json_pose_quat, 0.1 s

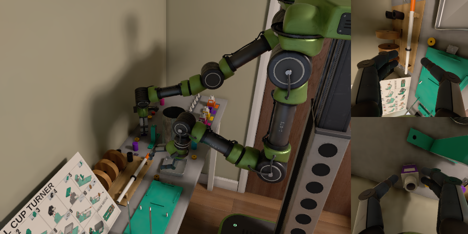R 710 -120 846, -2 2 -100, -47 88 2, 47, tips 0 -33 145, 12 32 147, -12 32 147. L 507 202 929, 71 0 -71, -71 0 -71, 47, tips 0 33 145, 12 -31 147, -12 -31 147. Base. Camera 157 1104 1751, 25 -81 -53, -95 -30 2
{"right": {"position": [0.710, -0.120, 0.846], "rotation": [0.006, 0.241, -0.970, -0.010], "gripper": 0.047, "thumb": [0.000, -0.033, 0.145], "index": [0.012, 0.032, 0.147], "middle": [-0.012, 0.032, 0.147]}, "left": {"position": [0.507, 0.202, 0.929], "rotation": [0.271, -0.653, 0.653, -0.272], "gripper": 0.047, "thumb": [0.000, 0.033, 0.145], "index": [0.012, -0.031, 0.147], "middle": [-0.012, -0.031, 0.147]}, "base": [0.000, 0.000, 0.000]}

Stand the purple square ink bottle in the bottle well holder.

{"right": {"gripper": 0.046, "thumb": [0.000, -0.031, 0.145], "index": [0.012, 0.030, 0.147], "middle": [-0.012, 0.029, 0.147]}, "left": {"rotation": [0.271, -0.653, 0.653, -0.271], "index": [0.012, -0.032, 0.146], "middle": [-0.012, -0.032, 0.146]}}
